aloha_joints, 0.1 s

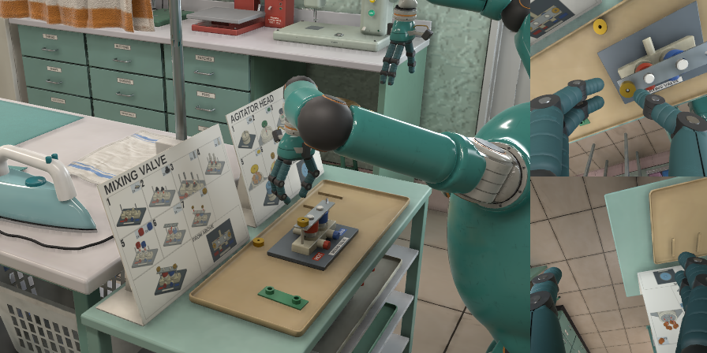R joints -38 147 70 78 127 -99 -57, 453 -273 323, 0 0 -100, 0 100 0, 126, tips 0 -75 146, 12 74 147, -12 74 147. L joints 116 80 -95 113 -72 82 -57, 431 260 162, 3 3 -100, -35 -94 -4, 33, tips 0 25 145, 12 -24 146, -12 -24 147. Torso joints 471. Base. Camera -342 1385 798, 55 -73 -40, -80 -61 0
[2.028, 1.394, -1.664, 1.965, -1.265, 1.425, -0.999, 0.26, 0.000, 0.025, 0.145, 0.012, -0.024, 0.146, -0.012, -0.024, 0.147, -0.667, 2.560, 1.223, 1.356, 2.218, -1.723, -0.997, 1.00, 0.000, -0.075, 0.146, 0.012, 0.074, 0.147, -0.012, 0.074, 0.147, 0.471, 0.000, 0.000, 0.000]

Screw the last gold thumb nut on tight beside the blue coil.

[2.055, 1.357, -1.744, 1.910, -1.262, 1.383, -0.556, 0.26, 0.000, 0.026, 0.145, 0.012, -0.025, 0.146, -0.012, -0.024, 0.147, -0.661, 2.557, 1.225, 1.358, 2.217, -1.726, -0.995, 1.00, 0.000, -0.075, 0.146, 0.012, 0.074, 0.147, -0.012, 0.074, 0.147, 0.470, 0.000, 0.000, 0.000]
